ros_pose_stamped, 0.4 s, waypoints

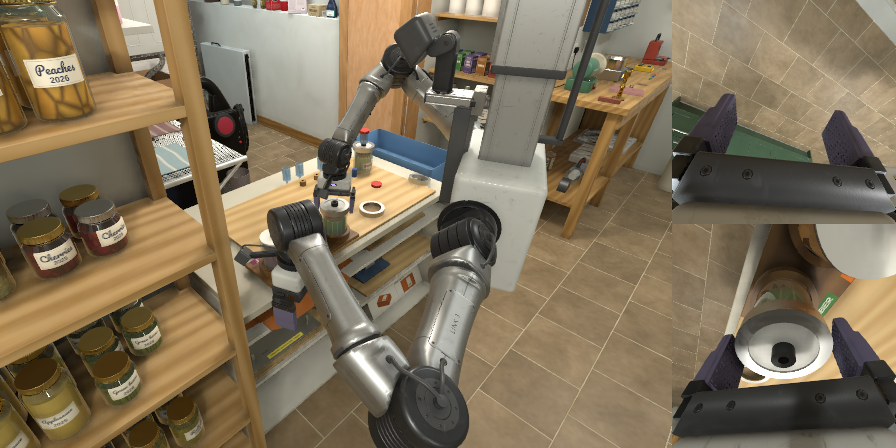R 435 -41 130, 0 0 -100, 96 27 0, 94. L 299 449 224, 0 0 -100, 0 -100 0, 94. Base. Camera 33 917 756, 32 -77 -56, -92 -38 0
right_pose: {position: {x: 0.4346, y: -0.0405, z: 0.1299}, orientation: {x: 0.605, y: 0.796, z: 0.002, w: 0.000}}
right_gripper: {position: 0.0940}
left_pose: {position: {x: 0.2992, y: 0.4487, z: 0.2235}, orientation: {x: 1.000, y: 0.000, z: 0.000, w: 0.000}}
left_gripper: {position: 0.0940}
base: {forward: 0.0000, left: 0.0000, turn_left: 0.000}

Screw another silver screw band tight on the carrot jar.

right_pose: {position: {x: 0.4290, y: -0.0703, z: 0.1788}, orientation: {x: 0.540, y: 0.841, z: -0.001, w: 0.002}}
left_pose: {position: {x: 0.2992, y: 0.4486, z: 0.2231}, orientation: {x: 1.000, y: 0.000, z: 0.000, w: 0.000}}
base: {forward: 0.0000, left: 0.0001, turn_left: 0.000}
